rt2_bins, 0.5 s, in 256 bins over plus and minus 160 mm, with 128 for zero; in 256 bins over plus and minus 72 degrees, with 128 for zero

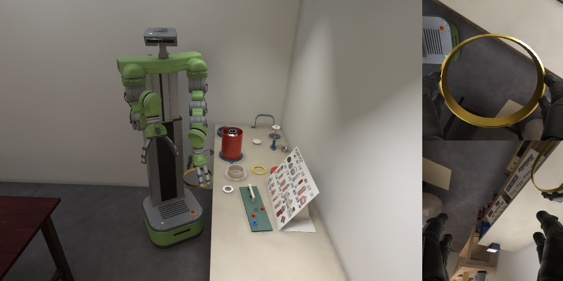R 637 -229 417, 41 -2 -91, 0 100 -2, 126, tips 18 -74 147, 18 74 147, -18 74 147, -18 -74 147. L 614 -33 233, 0 0 -100, 100 2 0, 126, tips 18 80 142, 18 -81 142, -18 -81 142, -18 80 143. Base. Camera 1650 -487 1086, -78 39 -49, 44 90 2

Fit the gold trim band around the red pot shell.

0 128 129 128 128 128 128 0 128 128 128 128 128 128 128 128 128 128 128 128 128 129 128 128 128 128 0 128 128 128 128 128 128 128 128 128 128 128 128 119 120 153
